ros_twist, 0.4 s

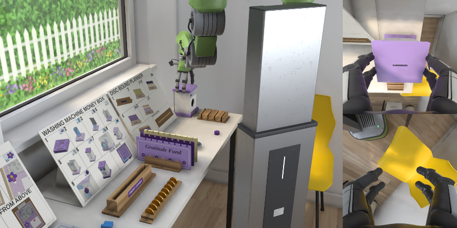R 354 -433 200, 0 0 -100, 99 -14 0, 71, tips 18 -44 147, 18 43 147, -18 44 147, -18 -43 147. L 621 43 149, 1 1 -100, 70 -71 0, 102, tips 18 60 147, 18 -59 147, -18 -59 147, -18 60 147. Base. Camera -1208 865 812, 86 -35 -38, -38 -92 -1

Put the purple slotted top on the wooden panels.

right_twist: {linear: {x: 0.000, y: 0.000, z: 0.000}, angular: {x: 0.00, y: 0.00, z: 0.00}}
right_gripper: {position: 0.072}
right_thumb: {thumb_x: 0.000, thumb_y: 0.000, thumb_z: 0.000}
right_index: {index_x: 0.000, index_y: 0.000, index_z: 0.000}
right_middle: {middle_x: 0.000, middle_y: 0.000, middle_z: 0.000}
right_ring: {ring_x: 0.000, ring_y: 0.000, ring_z: 0.000}
left_twist: {linear: {x: 0.001, y: 0.000, z: 0.000}, angular: {x: 0.00, y: 0.00, z: 0.22}}
left_gripper: {position: 0.088}
left_thumb: {thumb_x: 0.000, thumb_y: 0.000, thumb_z: 0.000}
left_index: {index_x: 0.000, index_y: 0.000, index_z: 0.000}
left_middle: {middle_x: 0.000, middle_y: 0.000, middle_z: 0.000}
left_ring: {ring_x: 0.000, ring_y: 0.000, ring_z: 0.000}
cmd_vel: {linear: {x: 0.000, y: 0.000}, angular: {z: 0.000}}
